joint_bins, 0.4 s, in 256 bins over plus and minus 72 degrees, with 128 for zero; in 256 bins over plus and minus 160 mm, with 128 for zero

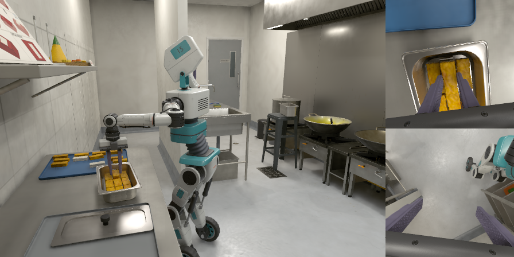R joints 153 -17 89 90 28 105 97, 233 -451 423, 0 0 -100, 0 100 0, 128. L joints 91 129 -91 103 -91 90 -69, 135 643 53, 0 0 -100, -69 -72 0, 33. Torso joints 351. Base. Camera -719 1566 555, 41 -88 -23, -91 -42 -1

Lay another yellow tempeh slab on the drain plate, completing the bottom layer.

128 128 128 128 128 128 128 255 128 128 126 128 128 126 128 73 128 128 128 128
